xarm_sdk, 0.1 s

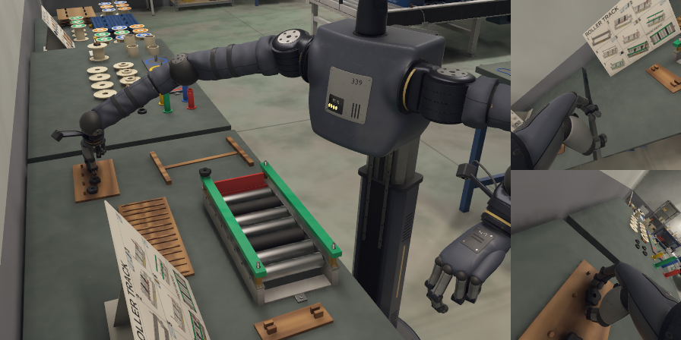R 467 -733 24, 0 0 -100, -31 -95 0, 41, tips 14 19 124, 24 75 126, 7 75 125, -10 40 66, -21 39 59. L 416 460 232, 0 0 -100, -97 25 0, 33, tips 15 -23 124, 23 -70 125, 6 -71 125, -10 -41 66, -21 -40 60. Base. Camera 1078 721 830, -59 -65 -49, -73 68 -2
right.set_servo_cartesian([467.1, -733.3, 23.7, 179.8, 0.1, -18.3])
right.set_gripper_position(360)
right.move_thumb(14.4, 19.0, 124.5)
right.move_index(23.9, 74.6, 125.6)
right.move_middle(6.6, 74.7, 125.3)
right.move_ring(-9.7, 40.1, 65.6)
right.move_little(-21.2, 38.7, 59.5)
left.set_servo_cartesian([415.8, 459.7, 232.0, -179.8, 0.1, -104.5])
left.set_gripper_position(289)
left.move_thumb(14.9, -23.0, 124.3)
left.move_index(23.4, -70.3, 125.2)
left.move_middle(6.3, -70.9, 125.4)
left.move_ring(-9.6, -40.7, 65.6)
left.move_little(-20.9, -39.5, 59.5)
base.move(0.0, 0.0, 0.0)

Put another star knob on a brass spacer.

right.set_servo_cartesian([467.3, -733.4, 23.4, 179.8, 0.1, -18.3])
right.set_gripper_position(300)
right.move_thumb(15.4, 25.0, 124.5)
right.move_index(23.9, 68.6, 125.6)
right.move_middle(6.6, 69.7, 125.3)
right.move_ring(-9.8, 40.2, 65.3)
right.move_little(-21.0, 38.8, 59.5)
left.set_servo_cartesian([416.0, 459.8, 231.9, -179.8, 0.1, -104.5])
left.set_gripper_position(290)
left.move_thumb(15.1, -23.6, 124.4)
left.move_middle(6.2, -71.0, 125.3)
left.move_ring(-9.7, -40.6, 65.4)
left.move_little(-21.2, -39.6, 59.3)
